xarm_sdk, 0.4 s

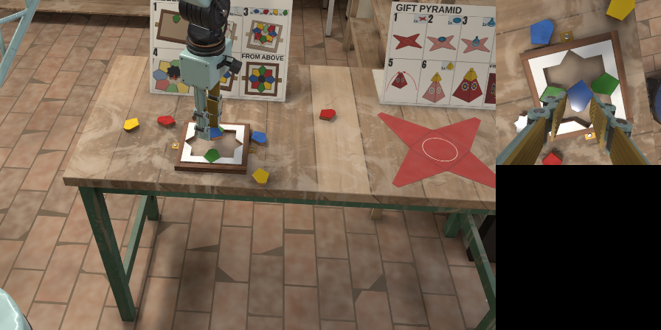R 697 -352 77, 0 1 -100, -93 36 0, 41. Base. Camera -282 -487 909, 71 2 -70, 5 -100 3
arm.set_servo_cartesian([697.5, -352.1, 76.6, 179.9, 0.4, -111.1])
arm.set_gripper_position(198)
base.move(0.0, 0.0, 0.0)

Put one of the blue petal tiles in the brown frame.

arm.set_servo_cartesian([693.8, -393.8, 67.1, 180.1, 0.2, -95.1])
arm.set_gripper_position(153)
